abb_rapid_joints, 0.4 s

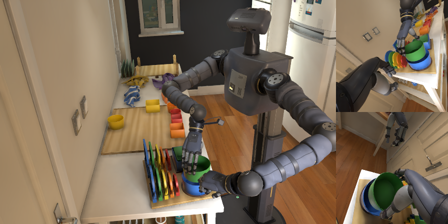R joints 72 1 -89 95 45 -66 50, 442 188 139, 0 1 -100, 66 75 0, 96, tips 15 -16 120, 22 114 119, 4 113 122, -12 108 121, -28 105 102. L joints 59 78 -71 80 144 -65 -82, 493 394 171, 5 -34 -94, -41 85 -33, 22, tips 15 -28 124, 24 -65 125, 6 -65 125, -10 -41 66, -21 -39 60. Torso joints 787. Base. Camera 894 1074 894, -32 -84 -45, -92 38 -5
T_ROB_R: MoveAbsJ [72.5,1.2,-89.1,95.3,45.0,-66.3,50.4], vmax, fine, tool0;
T_ROB_R: g_MoveTo 96.0;
T_ROB_R: Set_thumb [14.8,-15.7,120.4];
T_ROB_R: Set_index [21.6,114.0,119.2];
T_ROB_R: Set_middle [3.9,112.9,121.6];
T_ROB_R: Set_ring [-12.2,108.0,121.0];
T_ROB_R: Set_little [-27.8,105.4,101.5];
T_ROB_L: MoveAbsJ [59.2,77.6,-71.3,80.0,144.2,-64.7,-82.1], vmax, fine, tool0;
T_ROB_L: g_MoveTo 22.2;
T_ROB_L: Set_thumb [14.7,-28.1,124.1];
T_ROB_L: Set_index [23.8,-65.1,125.3];
T_ROB_L: Set_middle [6.4,-65.4,125.4];
T_ROB_L: Set_ring [-9.8,-40.6,65.5];
T_ROB_L: Set_little [-21.5,-38.7,59.8];
Set_torso [787.2];
Set_base [0.0,0.0,0.0];

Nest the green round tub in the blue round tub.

T_ROB_R: MoveAbsJ [70.2,0.9,-91.6,95.4,40.1,-65.9,52.1], vmax, fine, tool0;
T_ROB_R: Set_thumb [14.8,-9.7,121.4];
T_ROB_R: Set_index [20.6,102.7,123.0];
T_ROB_R: Set_middle [4.4,109.1,122.1];
T_ROB_R: Set_ring [-12.1,106.8,121.1];
T_ROB_R: Set_little [-28.2,107.0,100.2];
T_ROB_L: g_MoveTo 22.1;
T_ROB_L: Set_index [23.7,-64.9,125.3];
T_ROB_L: Set_ring [-9.8,-40.6,65.2];
T_ROB_L: Set_little [-21.2,-38.6,59.8];
